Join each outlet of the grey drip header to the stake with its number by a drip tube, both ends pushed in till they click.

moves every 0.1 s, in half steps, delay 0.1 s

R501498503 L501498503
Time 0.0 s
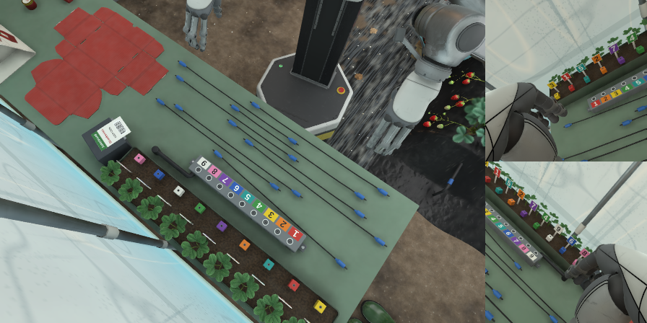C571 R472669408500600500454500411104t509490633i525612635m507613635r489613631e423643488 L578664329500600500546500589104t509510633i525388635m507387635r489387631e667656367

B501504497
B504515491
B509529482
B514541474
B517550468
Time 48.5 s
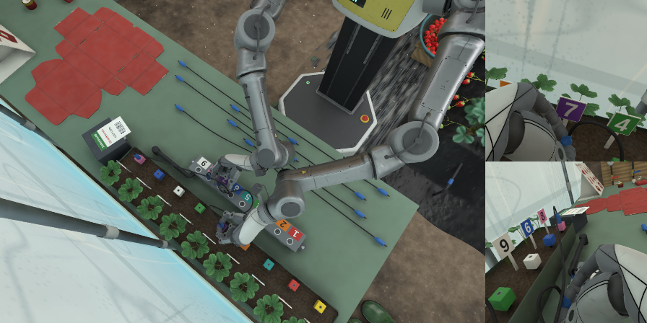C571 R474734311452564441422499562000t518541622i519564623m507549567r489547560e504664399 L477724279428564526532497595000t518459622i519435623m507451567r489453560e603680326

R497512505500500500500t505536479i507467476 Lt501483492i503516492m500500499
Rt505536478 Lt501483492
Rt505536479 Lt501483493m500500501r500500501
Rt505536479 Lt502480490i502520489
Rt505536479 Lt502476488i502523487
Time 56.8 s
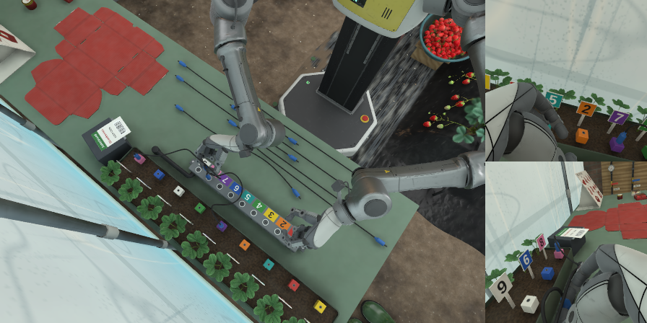C571 R463713322456570444422500562000t518540622i519563623m507548568r489546560e485646411 L522707277428564527532497595010t517468622i518430624m507453580r489456571e653668314

R466494536t503525488e470500527
R479496523t503525488
Rt503525488
Rt503525488
Rt503525488
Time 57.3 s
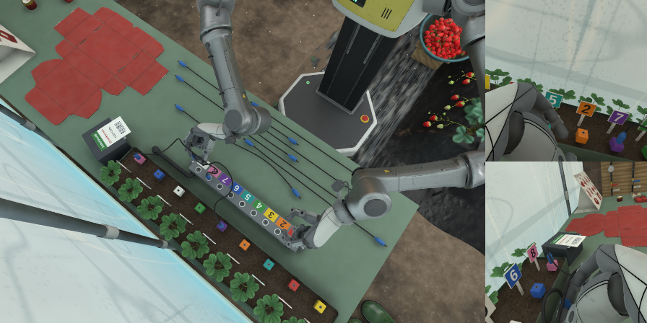C571 R457713328456570444422500562000t518540622i519563623m507548568r489546560e480645416 L522707277428564527532497595010t517468622i518430624m507453580r489456571e653668314

Rt503525488
Rt503525488
Rt503525488
R497496505t503525488
Rt503525488
Rt503525488
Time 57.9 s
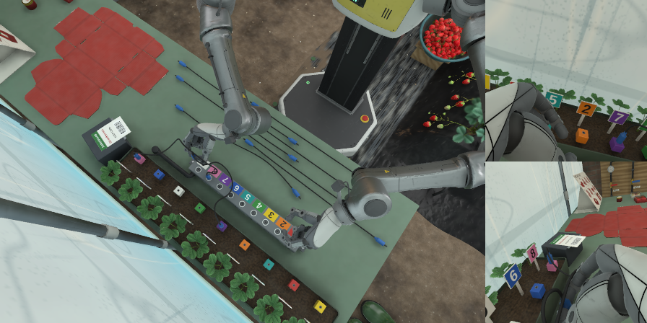C571 R456712328456570445422500562000t518540622i519563623m507548568r489546560e480645416 L522707277428564527532497595010t517468622i518430624m507453580r489456571e653668314

Rt503525488
Rt503525488
Rt503525488
R502500510503500499500t503525488
R502502517507500495500t503525488
R503506529516500486500t503525488
R505512539527500478500t503525488
R507516544533500474500t503525488
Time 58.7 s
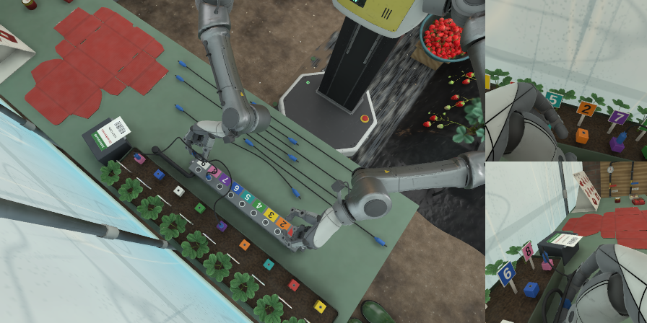C571 R457714332461578451422500562000t518540622i519563623m507548568r489546560e478644418 L522707277428564527532497595010t517468622i518430624m507453580r489456571e653668314

R505520543534500473500t503525488
R504524540535500471500t503525488
R503528538535500471500t503525488
R503532533534500473500t503525488
R502536530534500473500t503525488
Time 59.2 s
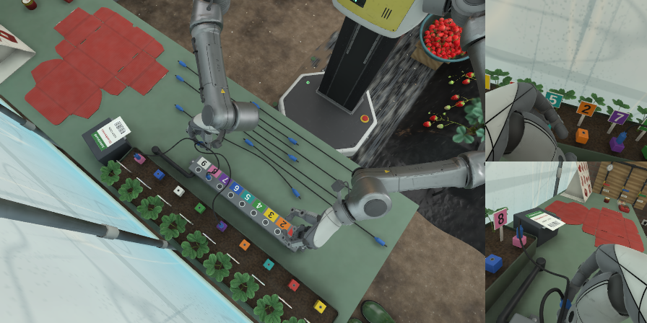C571 R460722343483596479422500562000t518540622i519563623m507548568r489546560e477647419 L522707277428564526532497595010t517468622i518430624m507453580r489456571e653668314

R502542526534500473500t503525488
R502546526533500474500t503525488
R509550531525500482500t503525488
R517550540512500490500t503525488
R528544550t503525488
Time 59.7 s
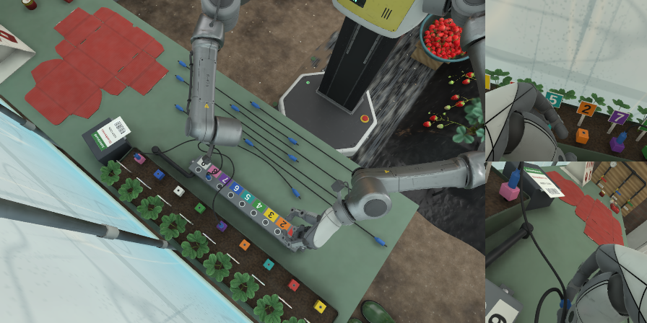C571 R462734351505600506422500562000t518540622i519563623m507548568r489546560e481656415 L522707276428564527532497595010t517468622i518430624m507453580r489456571e653668314

R536530557t503525488
R535518550t503525488
R526508533t503525488
R516502517t503525488
Rt503525488
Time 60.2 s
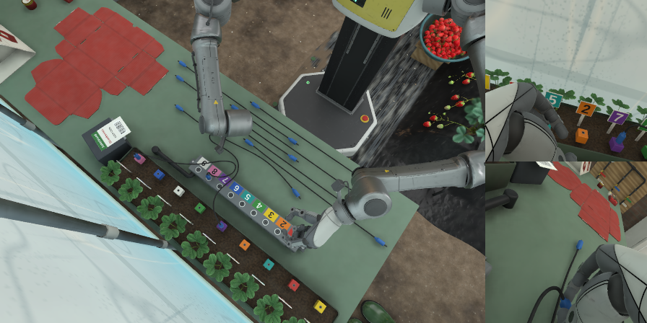C571 R470741362505600506422500562000t518540622i519563623m507548568r489546560e475658422 L522707277428564526532497595010t517468622i518430624m507453580r489456571e653668314

R502498505t503525488
Rt503525488
Rt503525488
Rt503525488
Rt503525488
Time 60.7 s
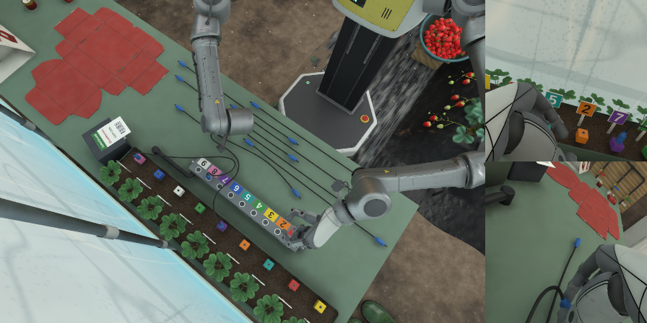C571 R470741363505600506422500562000t518540622i519563623m507548568r489546560e475658422 L522707277428564527532497595010t517468622i518430624m507453580r489456571e653668314

Rt503525488
Rt503525488
Rt503525488
R507484504t503525488
R516466504499500502500t503525488
R532436503492500507500t503525488e496452500
R546408502483500511500t503525488e498414495
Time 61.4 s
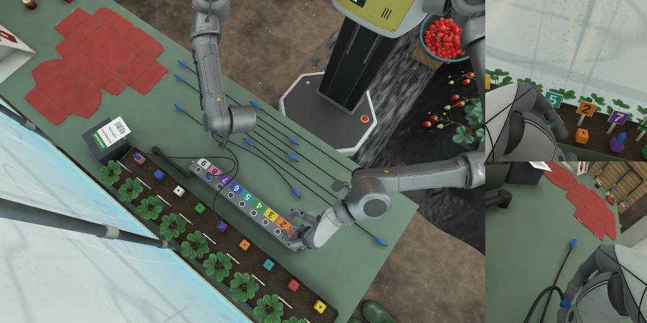C571 R474734363503600504422500562000t518540622i519563623m507548568r489546560e474652423 L522707277428564527532497595010t517468622i518430624m507453580r489456571e653668314

R555394497478502516500t503525488e505400496
R556394491475502518500t503525488e514404489
R556400479472502519500t503525488e524416483
R557400469472500519500t503525488e537414476
R554406460472500519500t503525488e547422470
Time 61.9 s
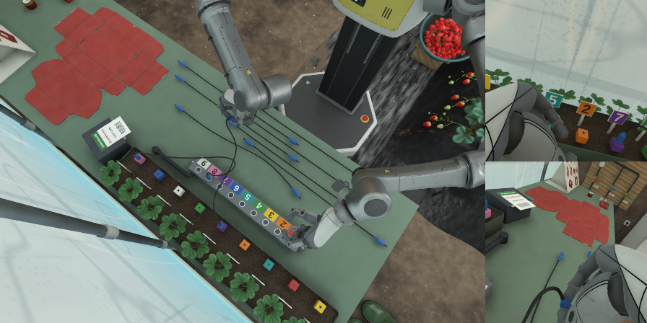C571 R488707357486597480422501563000t518540622i519563623m507548568r489546560e479627420 L522707277428564527532497595010t517468622i518430624m507453580r489456571e653668314

R552408452471502521500t503525488e551436468
R541412442471502521500t503525488e551452468
R529416434471500521500t503525488
R509424426472500519500t503525488
R488432419469500520500t503525488
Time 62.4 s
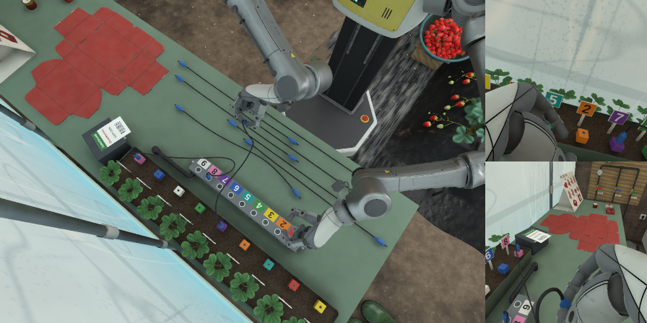C571 R496684339468584457422502563000t518540622i519563623m507548568r489546560e492613412 L523707277428564527532497595010t517468622i518430624m507453580r489456571e652668314

R464450416469500520500t503525488
R447466414472500519500t503525488
R436490415478500516500t503525488
R430516419486500511500t503525488
R437550434490498506500t503525488
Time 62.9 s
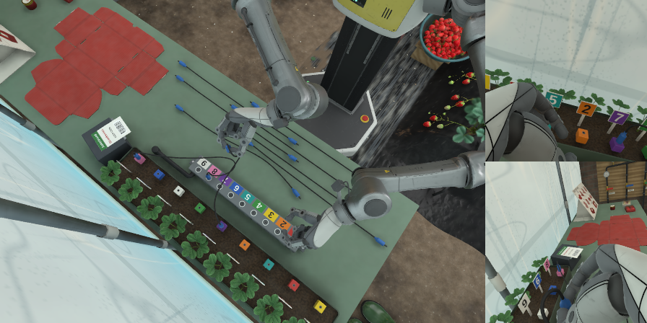C571 R482677315456568442422504563000t518540622i519563623m507548568r489546560e499617405 L522707277428564526532497595010t517468622i518430624m507453580r489456571e652668314

R447582455t503525488
R465604477t503525488e503592477
R479614493t503525488
R488618505t503525488
R494620511t503525488
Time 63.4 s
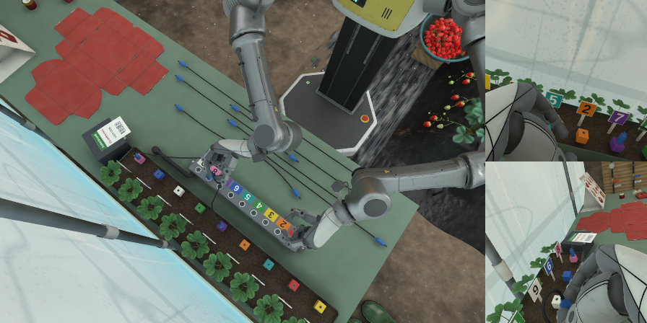C571 R473703308455566440422504562000t518540622i519563623m507548568r489546560e501637399 L522707277428564526532497595010t517468622i518430624m507453580r489456571e653668314

R499618515t503525488
R502614519t503525488
R503588515t503525488
R503556513t503525488
R503522508t503525488
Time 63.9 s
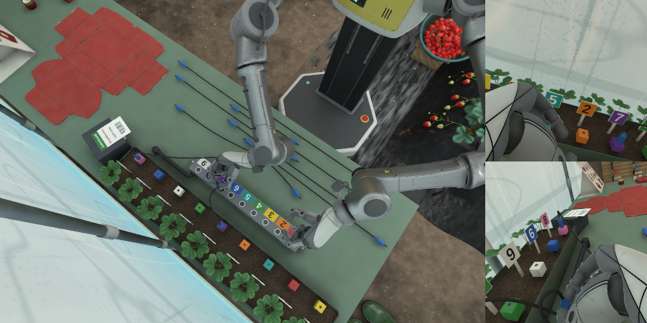C571 R473729310456566439422504562000t518540622i519563623m507548568r489546560e504653397 L522707276428564526532497595010t517468622i518430624m507453580r489456571e653668314

R502506505t503525488
Rt503525488
R500498504t503525488
Rt503525488
R503502504t503525488
R505510503498502499500t503525488
R505510503t503525488
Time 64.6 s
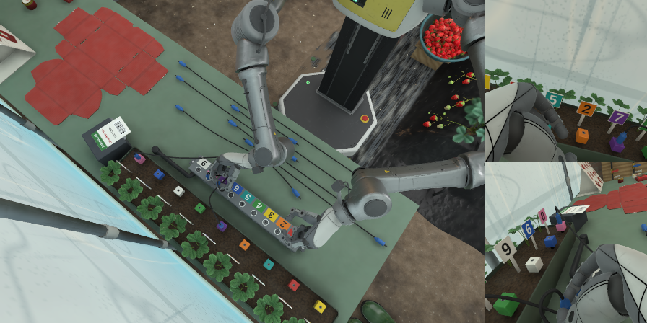C571 R474731311456566440422504562000t518540622i519563623m507548568r489546560e504655397 L522707277428564527532497595010t517468622i518430624m507453580r489456571e652668314

R500504504t503525488
Rt503525488
R495498506t503525488
R489498512t503525488
R484498519t503525488
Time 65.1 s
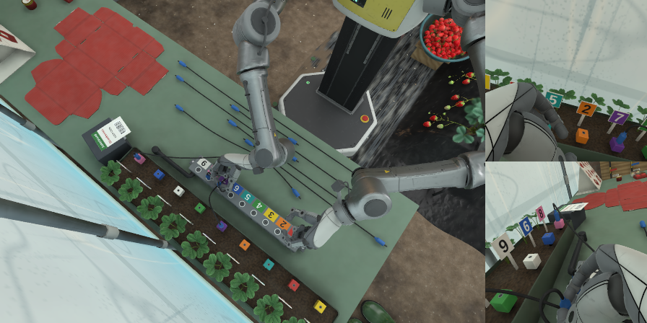C571 R474732311455566439422505563000t518540622i519563623m507548568r489546560e504655398 L522707277428564527532497595010t517468622i518430624m507453580r489456571e652668314

R485498515t503525488
Rt503525488
R505498498t503525488
R515498492t503526488
R513500493t503525488
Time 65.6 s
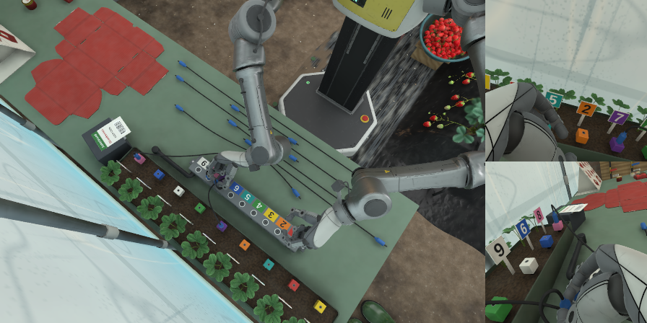C571 R472732312455566440422505563000t518540622i520563623m507548568r489546560e503655398 L522707277428564526532497595010t517468622i518430624m507453580r489456571e653668314

R504502497t503525488
R499504502t503525488
R501506503t503525488
R501508503t503525488
R500512504t503526488
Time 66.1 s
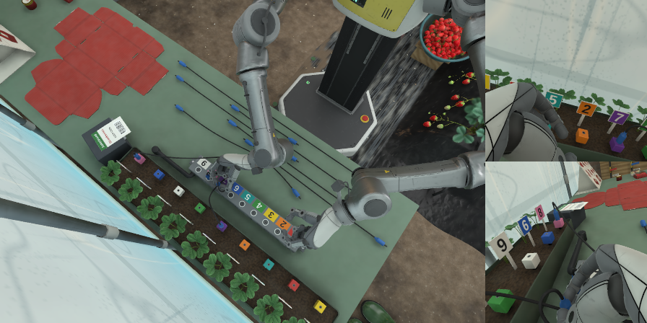C571 R474734311455566440422505563000t518540622i520563623m507548568r489546560e505657397 L522707277428564526532497595010t517468622i518430624m507453580r489456571e652668314

Rt503526488
R498508504t503525488
Rt503526488
Rt503526488
Rt503526488
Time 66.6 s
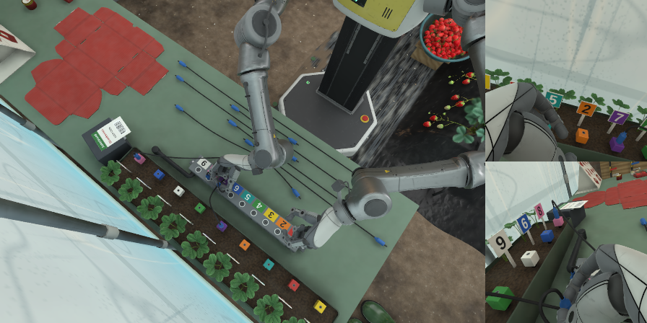C571 R474734311455566439422505563000t518540622i520563623m507548568r489546560e505658397 L523707277428564527532497595010t517468622i518430624m507453580r489456571e652668314

Rt503526488
Rt503526488
R500500504497500501500t503526488
R500494504t503526488
R500488504497500501500t503526488
R500482504t503526488
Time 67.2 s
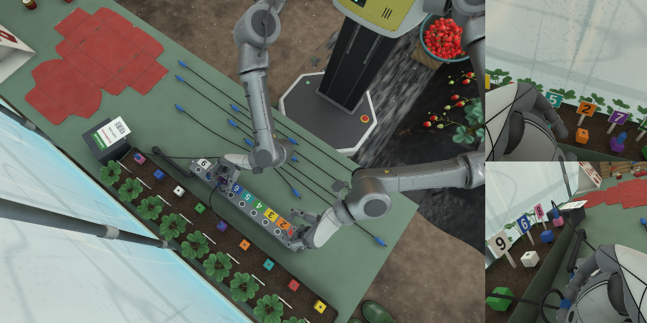C571 R474734311455565439422505563000t518540622i520563623m507548568r489546560e504657397 L522707276428564527532497595010t517468622i518430624m507453580r489456571e652668314

R500482504498500499500t503526488
R500488504t503526488
R504496500t503526488
R509498496t503526488
R515500492t503526488
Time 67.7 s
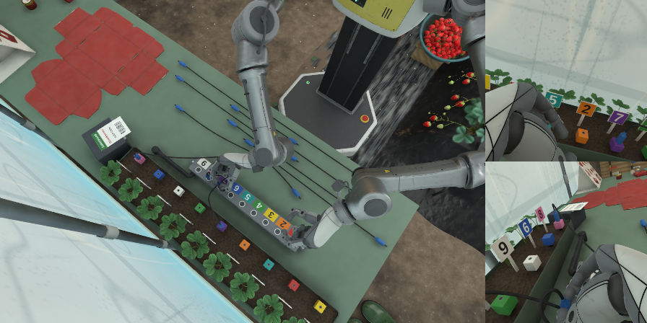C571 R474732310455565438422506563000t518540622i520563623m507548568r489546560e504655397 L522707277428564527532497595010t517468622i518430624m507453580r489456571e652668314

R515498492t503526487
Rt503526487
R504496502t503526488
R501498503t503526488
Rt503526488
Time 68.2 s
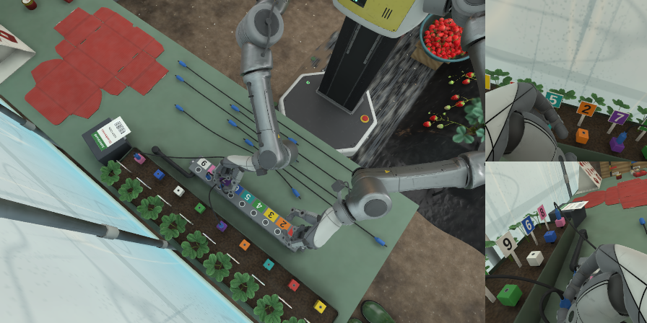C571 R476732309455565438422506563000t518540622i520563623m507548568r489546560e507656396 L522707277428564526532497595010t517468622i518430624m507453580r489456571e652668314

Rt503526487
R496498507t503526487
R490498511499498502500t503526488
R484496514501498503500t503526488
R484496514t503526488
R490500511t503526487
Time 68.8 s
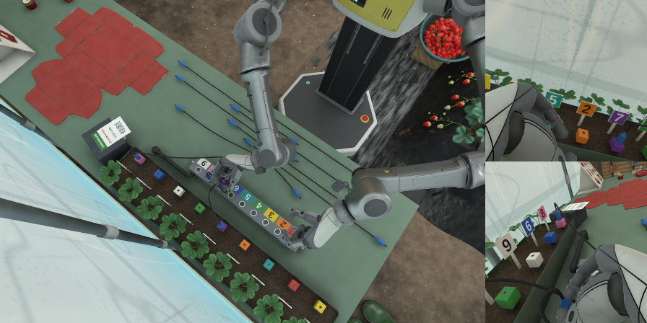C571 R474732310455564438422505562000t518540622i520563623m507548568r489546560e504655397 L522707277428564527532497595010t517468622i518430624m507453580r489456571e652668314

R497506505t503526487
R501510503t503526488
R501510503t503526488
R501508503t503526488
R498512504t503526488
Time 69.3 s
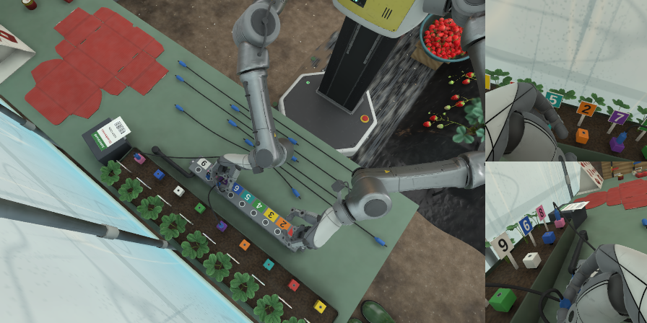C571 R474734311455564438422505562000t518540622i520563623m507548568r489546560e505657397 L523707277428564526532497595010t517468622i518430624m507453580r489456571e652668314

Rt503526488
Rt503526488
Rt503526488
Rt503526488
Rt503526488
Rt503526488
Rt503528486i505474483
R500506504496500503500t505534481i507468477
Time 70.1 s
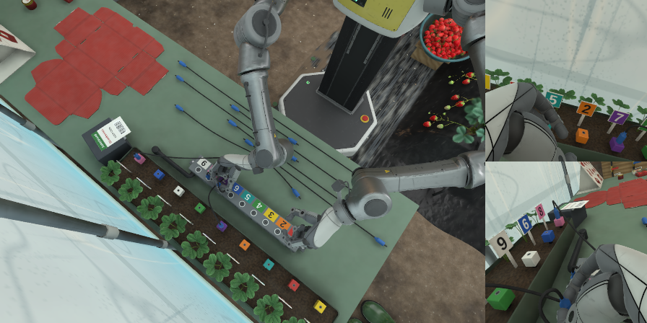C571 R474735311455564438422505562000t518540622i520563623m507548568r489546560e505657397 L523707277428564526532497595010t517468622i518430624m507453580r489456571e652668314

R500506504494500503500t505535480i507468476
R500508504495500504500t504535480
R498512504t505535480
R498516504t504535480
R498522504t504535480
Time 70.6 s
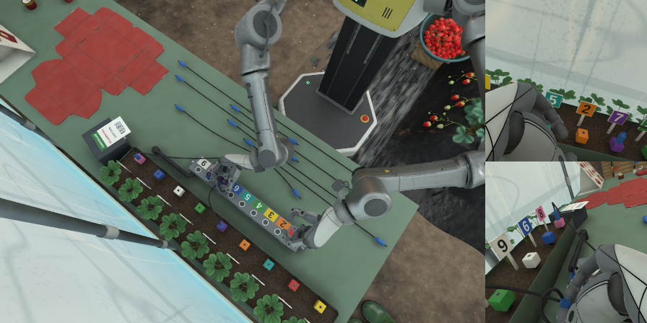C571 R474735311453561436421504562000t518540621i519563623m507548568r489546560e506658397 L523707277428564526532497595010t517468622i518430624m507453580r489456571e652668314

R498524504t504535480
R500526504501500498500t504534481
Rt504534481
Rt504534481
Rt504534481
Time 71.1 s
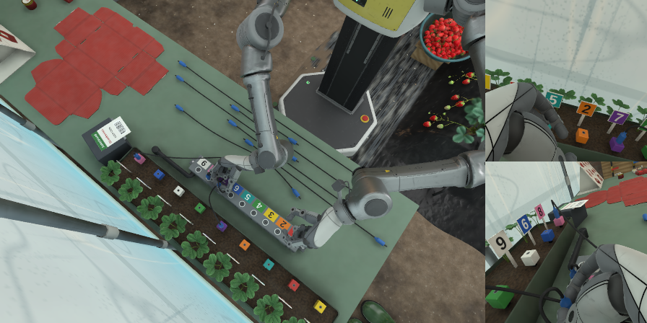C571 R473736311453561436421504562000t518540621i519563622m507548568r489546560e506660397 L523707277428564526532497595010t517468622i518430624m507453580r489456571e652668314

Rt504534481
Rt504534481
Rt504534481
Rt504534481
R502510505t503528486i505473483m500500502r500500502 L499500502
R502502505t501511496i502488495m500499506r500499506 L502500501
R502500505t499495501i499503501m500497509r500496508
R503500506499500502500t498492501i498507501m500499509r500497508
R509490518t499492501i498507501m500500506r500498505 L503500511496502495500
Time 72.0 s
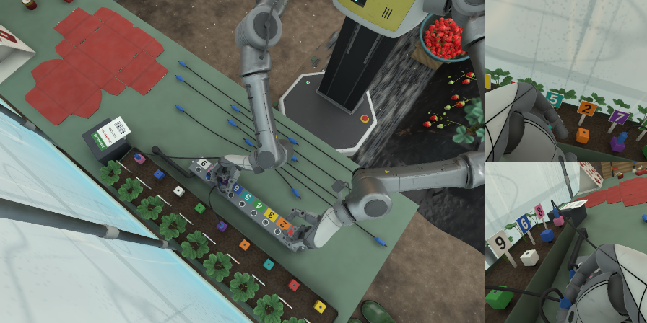C571 R473736311454562437422504562002t518537622i519565623m507546576r489543567e506659397 L523707277428564527532497595010t517468622i518430624m507453580r489456571e653668314

R517476533502498501500i498506501r500500505 L503506520489504487500
R519460555511492501500r500501504 L504510531481508476500
R520448571525484504500t500499500r500501501 L507516539474512467500
R512442572536478505500t500501500i500498500 L508516538474514464500
R505446568542474506500 L509516534475514465500e475460492
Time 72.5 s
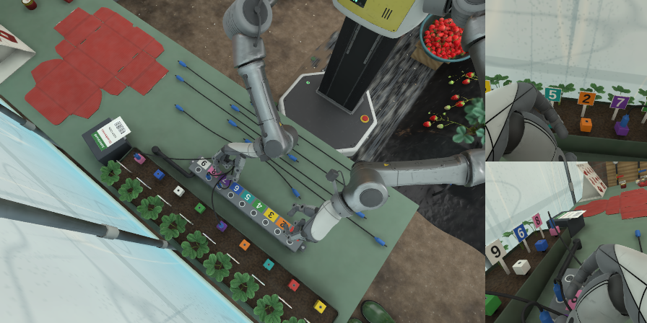C571 R478728323457568441416495555012t516531622i517572624m507547580r489543572e495643402 L525711282443580520539505592010t517468622i518430624m507453580r489456571e651663313

R493456566546472508500r500500499 L509516531477512466500e468466492
R481466567548472507500 L507516531477512466500e467472494
R470474568546472506500 L506518532476512467500e464476495
R461482567546472506500 L506518532476512467500
R454490564546472506500 L506516532476512467500
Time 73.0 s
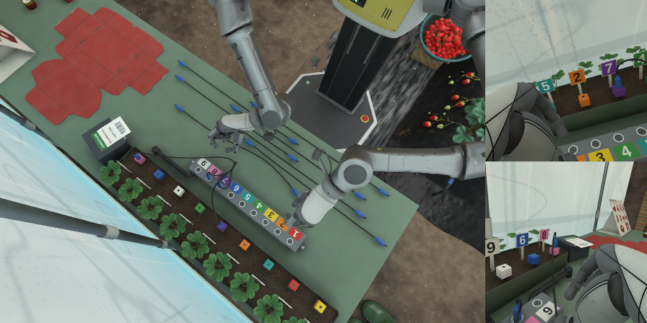C571 R475719341466586463407473525010t517532622i518570624m507547580r489543571e486626412 L528717289471596505551511585010t517468622i518430624m507453580r489456571e644655311

R451498560546472506500 L507518531476512467500
R448502557546470506500 L507520531476512467500
R446506556544472507500 L505520530476510467500
R446506553544472507500 L504520531476510467500
R446510553546472508500 L507522531476512467500e442490504
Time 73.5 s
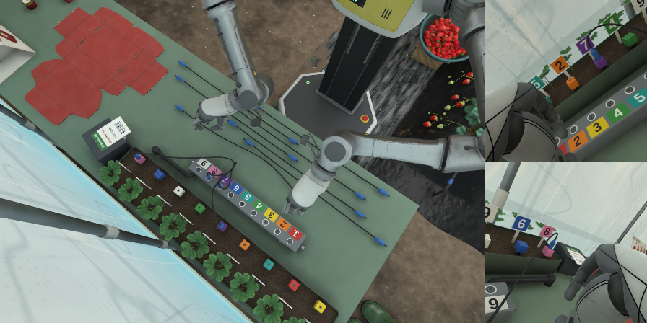C571 R461720358466594492407466486010t517532622i518570624m507547580r489543571e480618422 L531722296499599484563513576010t517468622i518430624m507453580r489456571e633653312

R447514551546472508500 L506522528476512467500e443494506
R447516551545472505500 L506524528476512467500e442500508
R449518550545472505500e475512527 L506524528476512467500
R450522553544472507500e471522530 L507528526476510467500
R451526551544470507500e468530531 L503524524476510467500
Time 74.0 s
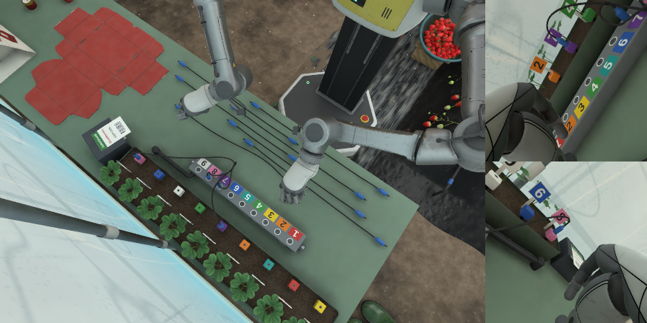C571 R447725372460589522417475449010t517532622i518570624m507547580r489543571e475618429 L534729302524589461574509566010t517468622i518430624m507453580r489456571e619652314

R455532551546470508500e475532523 L505528525476510467500
R458540550544472507500e478538516 L506530523479510471500
R462548552544472507500e478544516 L507534522483508476500
R471544543531480505500e483542511 L505528516489506486500
R483534529516490504500 L503520511
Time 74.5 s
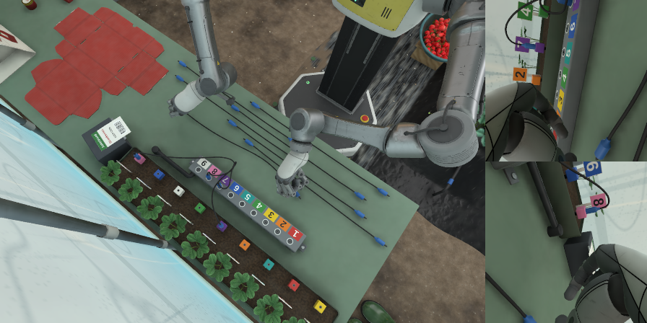C571 R435735387447573543435497424010t517532622i518570624m507547580r489543571e469627434 L536737307541571443581500559010t517468622i518430624m507453580r489456571e607656318

R494516515506496501500 L504510505
hold
hold
hold
hold
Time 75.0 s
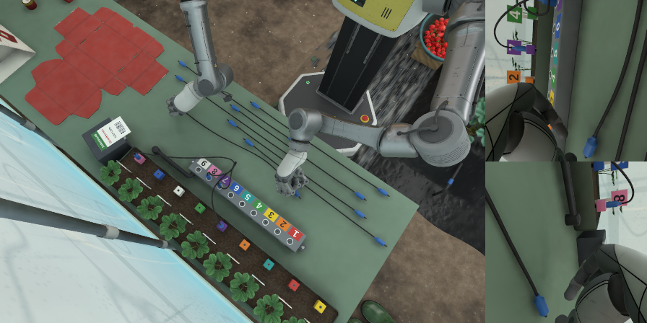C571 R433738389445571544437500422010t517532622i518570624m507547580r489543571e468628435 L536739307541571442581500558010t517468622i518430624m507453580r489456571e607657318

hold
R503498499
L504498500
R504498500
hold
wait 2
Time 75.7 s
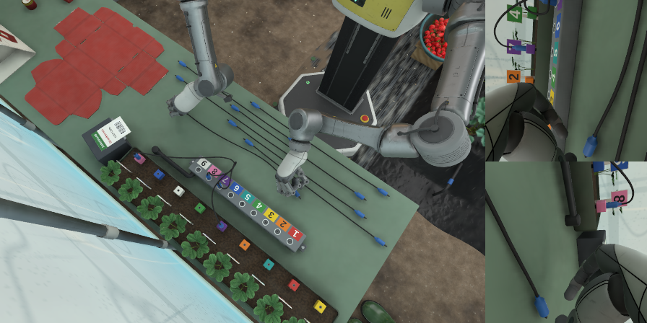C571 R433738389445571544437500422010t517532622i518570624m507547580r489543571e468628434 L536739307541571442581500558010t517468622i518430624m507453580r489456571e607657318

R502512501 L504512502
R503524504 L505524503501500498500
R503528504499500502500 L505530503
R502526501 L504524502
R502520501 L501520503
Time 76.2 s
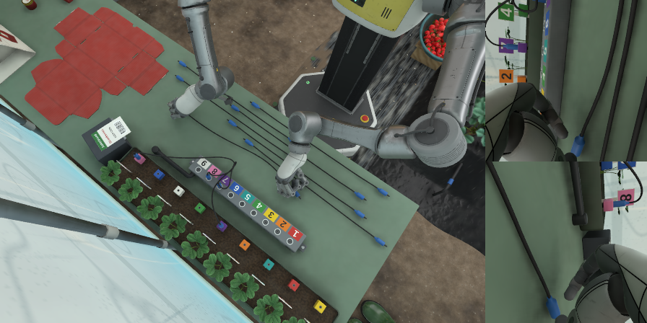C571 R433744389445570544437500422010t517532622i518570624m507547580r489543571e469633432 L537744308541571443581499558010t517468622i518430624m507453580r489456571e606661319

R504514502 L502516501
R504512502 L502512501
R502508501 L502508501
R502504501
hold
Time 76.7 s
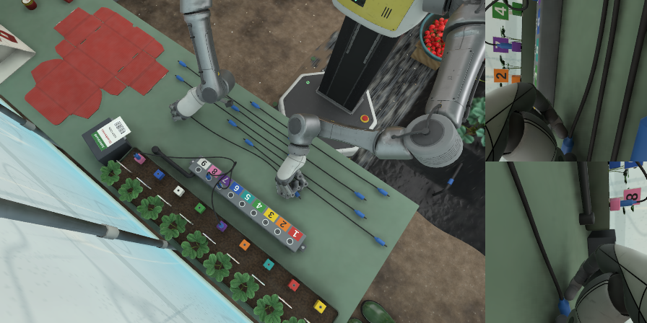C571 R433747389444570544437499422010t517532622i518570624m507547580r489543571e469636432 L537747307541571442581500558010t517468622i518430624m507453580r489456571e606663319

Ri500499500
hold
Rt500502500i500498500 Lt500499500i500502500
R502502501t501505500i501495500 L501502503t501496500i501505500
R502500501
Rt501505500i501494500 Lt501496501i501505500
Rt501505500i501494500 Lt501496501i501506500
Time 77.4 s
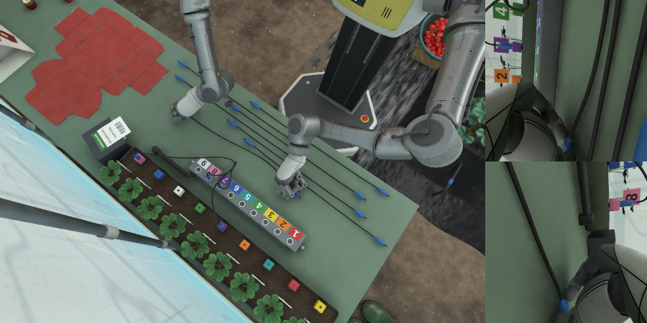C571 R433746389444570544437499422004t517537622i518568624m507547580r489543571e469635432 L537747307541571442581500558005t517464622i518432624m507453580r489456571e606663319

Rt501505500i501494499 Lt501496501
Rt501505500i501493499 Lt501495500i501506500
R503504504t500502499i501496498 Lt500499499i500504499
Rt500505498i501493497m500500498r500501498 Lt500497498i501505497m500500499
Rt501507496i502490495m500500496r500500497 Lt501494497i502508496m500500497r500500497
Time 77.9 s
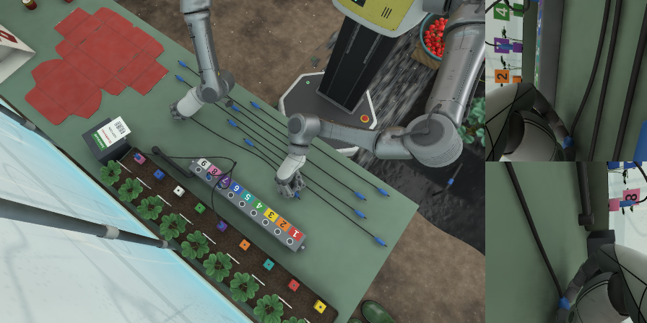C571 R433746389444570544437499422000t518540622i518566624m507547579r489543571e469635432 L537746307541571442581500558001t518461622i518434624m507453580r489456571e606663319

R504502502t501507497r500500497 Lt501491497i502510496m500500496
R504492502t501507497m500500497r500500497 L503494504t501492498r500500497
R504480500t500507498m500500497r500500497 L502482505t500493498m500500497r500500497
R504464500t500506498i501493497m500500497r500500497 L500466504t500494498i501507497m500500497r500500497e497474496
R507458499t500504499i501495499m500500497r500501497 L499458506t500496499i500504498m500500497r500500497
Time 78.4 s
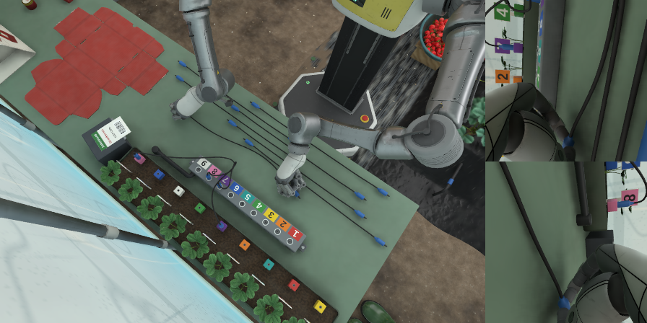C571 R434743389444570544437499422000t518540622i519565624m507547573r489544566e469632433 L537743308541571443582500558000t518460622i519435624m507453575r489456566e606661319

R506470501t500503499i500496499m500501497 L502470505m500500497r500499497
Rt500503499
Rm500501500r500501500
Ri501496498 L500500500
hold
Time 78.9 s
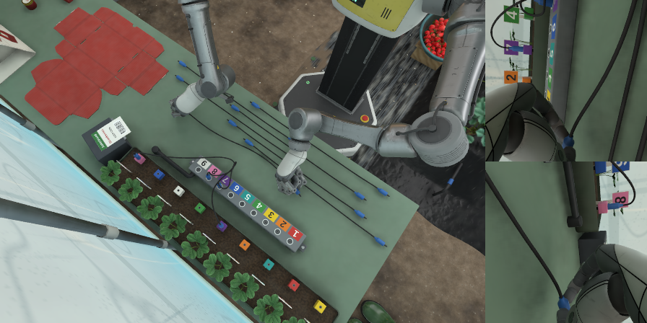C571 R434740389445570544437500422001t518539622i518565624m507548571r489545564e469630433 L536740308541571443581499558000t518460623i518435624m507453572r489455563e606658319

hold
R513484505 L514484507499498502500
R530468511497502501500 L529470513497496501500
R554456521494502503500 L553458520495490504500
R574452531493504505500t500504499m500500501 L571452528492482507500i501505498r500500501e531486489
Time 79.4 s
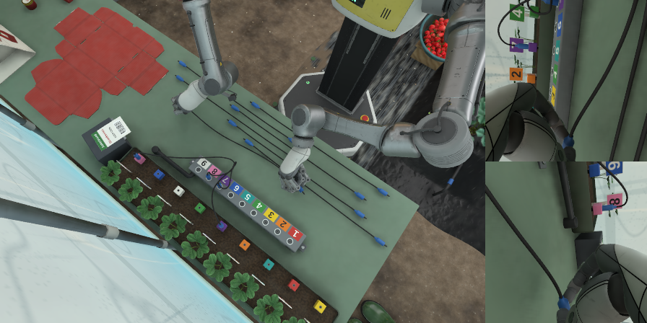C571 R440734391444571543437497423001t518539622i519565624m507548571r489545564e469625434 L542735311542571443579502561000t518460623i518435624m507453572r489455563e610656317

R587458536492504507500t501505498i501495498 L584458534491478509500t500495498i501506498r500499500e532494490
R593470537492504507500t501506498i501494498m500500499r500500499 L589470537490478506500t500494497i501506497m500499498r500499499e531504491
R595486538492506507500t501507498i501493497m500500497r500501498 L592484536490478506500t500493497i501507497r500499498e521502495
R595494538492506507500t501507498i501492497r500501497 L592492536490476506500t501492498i502508497m500499497r500499498e504482497
R596504541492506507500t501508497m500501498 L591504538490476506500t501492498r500499498e473454504
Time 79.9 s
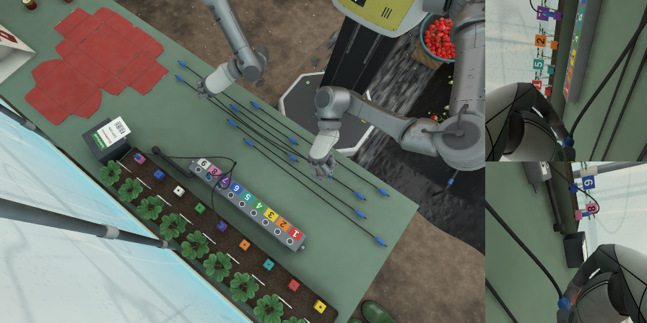C571 R464728400441571538435486426000t518540622i519565624m507548569r489546562e473622429 L566728320547570446566514574000t518460622i519435624m507452569r489454562e617654314

R596512541492506507500t501508497 L592512541490476506500t500492497e444436512
R593524539492504507500t501508497m500500499 L589522537490476506500t501492497i501508496e428442521
R589538537492504507500t501508497m500500499e546572429 L586534533492478507500e428470526
R582554533493504505500e563580422 L579548530494482503500e442508522
R573562529e573574425 L569558527497488501500e459536519
